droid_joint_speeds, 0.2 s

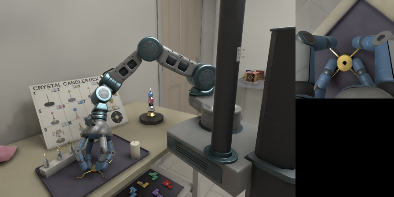R joints 23 -87 54 84 -43 27 80, 229 447 36, -50 36 -79, 87 25 -43, 49, tips 0 -33 156, 32 0 156, 0 35 157, -36 0 157. Torso joints 578. Base. Camera -323 558 421, 82 -51 -28, -54 -84 -4

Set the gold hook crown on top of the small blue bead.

[0.02, -0.01, -0.11, 0.05, -0.02, 0.05, 0.04, 0.79, 0.000, 0.000, 0.000, 0.000, 0.000, 0.000, 0.000, 0.000, 0.000, 0.000, 0.000, 0.000, 0.000, 0.000, 0.000, 0.00]
